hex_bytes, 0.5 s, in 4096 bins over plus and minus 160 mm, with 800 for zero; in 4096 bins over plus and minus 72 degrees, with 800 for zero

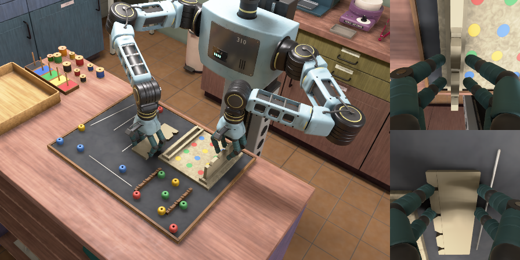R -87 926 933, 0 100 0, -81 0 59, 53, tips 20 -34 130, 19 36 131, -19 35 131, -19 -36 131. L 173 877 883, -1 100 -1, -80 0 60, 25, tips 19 21 131, 19 -20 131, -19 -20 131, -19 20 131. Base. Camera 949, 5 67 74, 100 -8 0

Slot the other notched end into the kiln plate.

8037FC78F80D7F97F2A968008008008008008008007EF7F98008008008078137497F28037F2C5280080080080080C800800800800800800800800800800
